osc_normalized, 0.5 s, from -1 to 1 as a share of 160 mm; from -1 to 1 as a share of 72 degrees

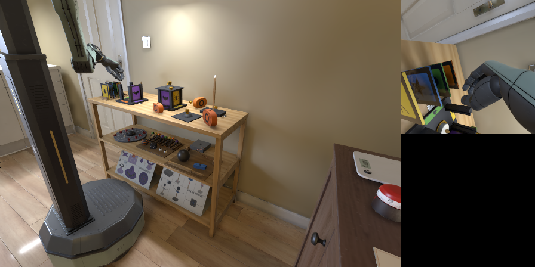R 479 383 932, 29 -48 -82, 86 52 0, 12, tips 19 40 149, 30 72 149, 8 72 149, -13 48 80. Base. Camera -275 -1096 1185, 69 59 -42, 66 -75 3

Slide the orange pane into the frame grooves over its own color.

[-0.009, 0.286, -0.034, -0.005, -0.003, -0.245, 0.78, 0.000, 0.000, 0.000, 0.000, 0.000, 0.000, 0.000, 0.000, 0.000, 0.000, 0.000, 0.000, 0.000, 0.000, 0.000]
